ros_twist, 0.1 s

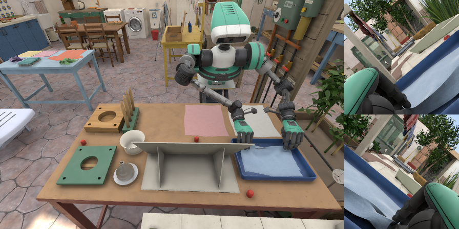R 665 42 38, 54 4 -84, 84 10 54, 0, tips 15 35 126, 22 49 125, 4 50 127, -12 47 122, -27 49 110. L 667 231 40, 53 -9 -84, -82 18 -54, 0, tips 14 -37 125, 20 -50 126, 4 -49 126, -13 -47 122, -27 -49 110. Base. Camera 1206 -295 696, -77 -5 -63, -3 100 -3

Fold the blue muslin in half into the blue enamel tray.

right_twist: {linear: {x: -0.008, y: -0.004, z: 0.033}, angular: {x: 0.00, y: 0.00, z: 0.00}}
right_gripper: {position: 0.000}
right_thumb: {thumb_x: 0.000, thumb_y: 0.000, thumb_z: 0.000}
right_index: {index_x: 0.000, index_y: 0.000, index_z: 0.000}
right_middle: {middle_x: 0.000, middle_y: 0.000, middle_z: 0.000}
right_ring: {ring_x: 0.000, ring_y: 0.000, ring_z: 0.000}
right_little: {little_x: 0.000, little_y: 0.000, little_z: 0.000}
left_twist: {linear: {x: -0.016, y: 0.000, z: 0.044}, angular: {x: 0.00, y: 0.00, z: 0.00}}
left_gripper: {position: 0.000}
left_thumb: {thumb_x: 0.000, thumb_y: 0.000, thumb_z: 0.000}
left_index: {index_x: 0.000, index_y: 0.000, index_z: 0.000}
left_middle: {middle_x: 0.000, middle_y: 0.000, middle_z: 0.000}
left_ring: {ring_x: 0.000, ring_y: 0.000, ring_z: 0.000}
left_little: {little_x: 0.000, little_y: 0.000, little_z: 0.000}
cmd_vel: {linear: {x: 0.000, y: 0.000}, angular: {z: 0.00}}
